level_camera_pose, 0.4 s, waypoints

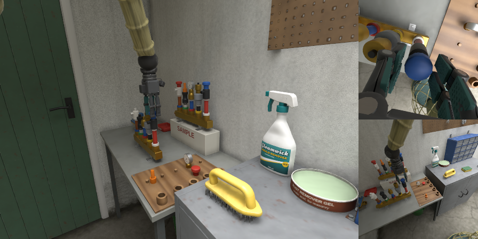R -134 201 841, 0 100 0, 52 0 -86, 47. Camera 449, -1 28 96, 100 4 0
R467550460500600500552500414047

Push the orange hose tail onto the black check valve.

R467544459501600500552500415047
